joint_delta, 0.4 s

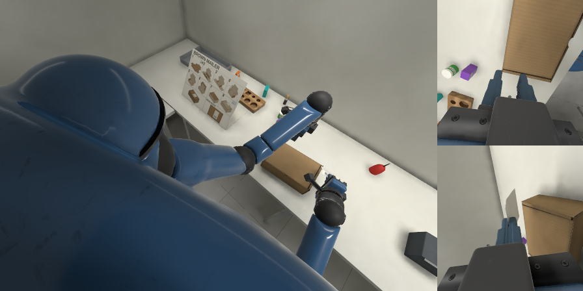R joints -14 -11 122 -13 -54 104, 540 -145 193, 85 2 -53, -53 -2 -85, 0. L joints -17 35 81 -2 -111 -72, 620 63 207, 10 1 -99, -99 -4 -10, 28. Torso joints 732. Base. Camera 80 44 841, 37 33 -87, 66 -75 0

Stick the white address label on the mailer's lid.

R328541441320484698499 L500500499500501500500 B500500500
